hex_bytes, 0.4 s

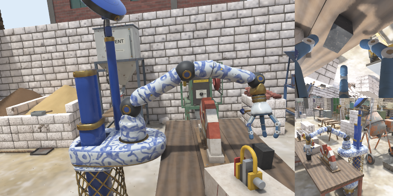R 496 381 877, 2 95 -31, 100 1 7, 83, tips 0 -62 147, 37 22 147, -38 22 146. Base. Camera 524, -2 19 98, 100 8 0

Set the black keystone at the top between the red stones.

816802A2B7EE7FC8236A8800800800800800800800800800800800800
